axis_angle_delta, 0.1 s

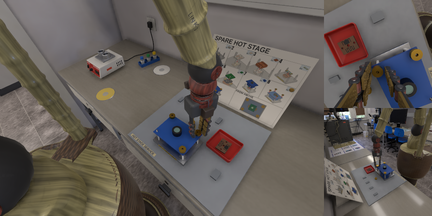R 328 351 110, 0 0 -100, -79 -61 0, 31. Base. Camera 335 0 615, -25 64 -73, 96 25 -10

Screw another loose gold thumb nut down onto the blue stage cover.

position: 0.0 0.0 0.0; rotation: 0.00 0.00 1.00 29.8
base: 0.0 0.0 0.0
